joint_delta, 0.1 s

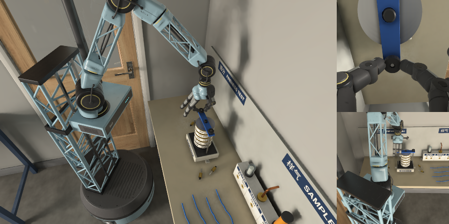R joints -35 25 -20 113 11 44 166, 615 187 265, 0 -1 -100, -92 -38 0, 22, tips 0 -25 175, 30 97 176, 0 21 177, -30 106 172. Torso joints 568. Base. Camera 689 -664 1093, -21 67 -71, 96 28 -2

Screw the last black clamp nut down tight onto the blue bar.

R500498501501498500497486t500504499i500500500m500494499r500501499 B500500500
